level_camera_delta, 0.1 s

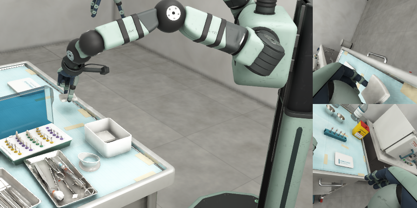R -139 354 1370, 0 100 0, -99 0 11, 81, tips 13 -10 103, 18 89 104, 3 90 105, -11 90 102. L -246 564 1189, -16 98 -6, 39 1 -92, 23, tips 13 -15 105, 12 -65 106, 5 -37 60, -8 -34 54. Camera 1474, 2 44 90, 100 -5 0

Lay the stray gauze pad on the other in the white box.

R500500500500500500500 L520466472502498501498t500498500i500502500m500500501r500500501
